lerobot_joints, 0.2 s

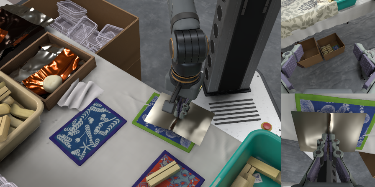R joints -10 21 87 21 -78 33, 360 -340 772, 0 0 -100, -56 -83 0, 1. L joints 2 37 62 107 -74 68, 479 321 909, 40 -80 -44, -91 -39 -12, 106. Torso joints 850. Camera 801 -468 1443, -61 4 -79, 10 99 -3
{"right_j1.pos": -10.0, "right_j2.pos": 21.3, "right_j3.pos": 87.4, "right_j4.pos": 21.5, "right_j5.pos": -77.5, "right_j6.pos": 33.2, "right_grip.pos": 1, "left_j1.pos": 2.5, "left_j2.pos": 37.1, "left_j3.pos": 62.2, "left_j4.pos": 107.3, "left_j5.pos": -73.6, "left_j6.pos": 68.0, "left_grip.pos": 100, "t1.pos": 849.8}

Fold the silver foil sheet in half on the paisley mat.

{"right_j1.pos": -11.7, "right_j2.pos": 24.3, "right_j3.pos": 94.6, "right_j4.pos": 24.1, "right_j5.pos": -82.6, "right_j6.pos": 36.0, "right_grip.pos": 0, "left_j1.pos": 2.5, "left_j2.pos": 37.1, "left_j3.pos": 62.1, "left_j4.pos": 107.3, "left_j5.pos": -73.6, "left_j6.pos": 68.0, "left_grip.pos": 100, "t1.pos": 849.9}
